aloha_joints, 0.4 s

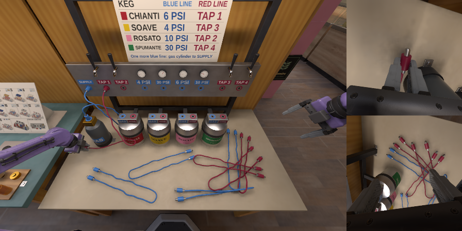R joints 108 96 87 106 65 104 43, 456 -477 333, 31 14 -94, -85 -41 -34, 94. L joints 86 76 61 84 -77 -49 -67, 501 516 37, 26 0 -97, 97 2 26, 17. Torso joints 764. Base. Head 1 48. Camera 130 1 738, 67 1 -74, 1 -100 0
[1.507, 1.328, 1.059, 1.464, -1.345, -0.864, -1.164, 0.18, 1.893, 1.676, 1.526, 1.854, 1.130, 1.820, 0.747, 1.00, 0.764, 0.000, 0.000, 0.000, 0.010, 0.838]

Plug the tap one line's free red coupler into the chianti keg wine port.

[1.659, 1.646, 1.077, 1.830, -1.313, -1.307, -0.912, 0.00, 1.893, 1.675, 1.525, 1.853, 1.130, 1.820, 0.747, 1.00, 0.764, 0.000, 0.000, -0.001, 0.010, 0.838]
